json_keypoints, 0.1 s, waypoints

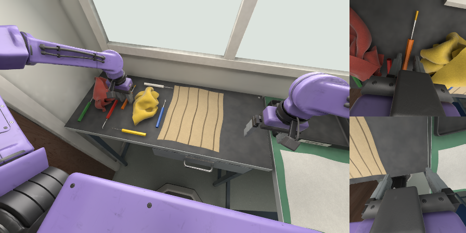R 374 -230 922, 0 0 -100, -1 -100 0, 94. L 496 330 818, 0 0 -100, -5 -100 0, 33. Base. Head 12 58. Camera 118 15 1359, 52 11 -85, 21 -98 0
{"right": {"points": [374.1, -230.0, 1041.7, 374.5, -172.8, 921.8, 373.7, -286.8, 921.6]}, "left": {"points": [495.5, 329.8, 937.7, 494.5, 303.8, 817.6, 496.9, 356.7, 817.8]}, "base": [0.0, 0.0, 0.000], "head": [0.211, 1.013]}

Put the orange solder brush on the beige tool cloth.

{"right": {"points": [373.9, -228.9, 1041.8, 373.9, -171.9, 921.8, 374.0, -285.9, 921.8]}, "left": {"points": [494.9, 329.7, 937.6, 494.7, 316.2, 817.6, 496.0, 344.1, 817.7]}, "head": [0.204, 1.010]}
